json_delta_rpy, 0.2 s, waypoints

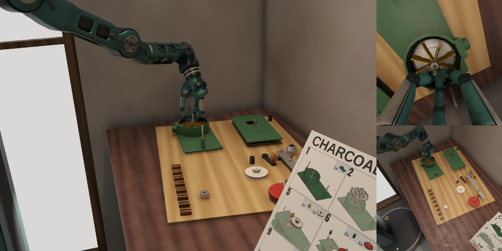R 566 208 55, -9 1 -100, -44 90 5, 0, tips 0 -7 151, 9 5 153, -6 3 152. Base. Camera 241 -1107 562, 21 91 -37, 97 -25 -5

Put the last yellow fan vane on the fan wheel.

{"arm": {"position": {"x": -0.1, "y": -0.2, "z": -0.5}, "grip": 0.05, "thumb": {"thumb_x": 0.0, "thumb_y": 13.0, "thumb_z": -7.7}, "index": {"index_x": -21.9, "index_y": -12.5, "index_z": -14.9}, "middle": {"middle_x": 17.3, "middle_y": -9.9, "middle_z": -12.5}}, "base": {"forward": -0.1, "left": 0.0, "turn_left": 0.0}}
